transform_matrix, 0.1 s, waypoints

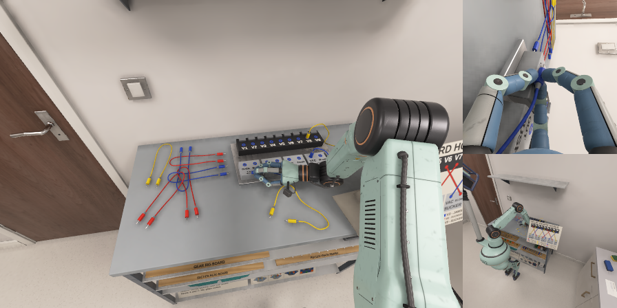R 503 54 915, 32 91 -27, 58 4 81, 9, tips 0 -11 147, 10 6 146, -11 8 147. Base. Camera 52 202 1523, 67 -7 -74, -10 -99 0
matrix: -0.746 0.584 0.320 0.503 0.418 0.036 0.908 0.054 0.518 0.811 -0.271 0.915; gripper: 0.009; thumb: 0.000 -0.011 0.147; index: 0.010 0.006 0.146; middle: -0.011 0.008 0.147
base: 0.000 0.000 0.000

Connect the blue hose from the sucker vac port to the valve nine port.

matrix: -0.794 0.572 0.208 0.491 0.380 0.198 0.904 0.035 0.475 0.796 -0.374 0.974; gripper: 0.000; thumb: 0.000 -0.003 0.142; index: 0.001 0.000 0.141; middle: -0.001 0.000 0.141
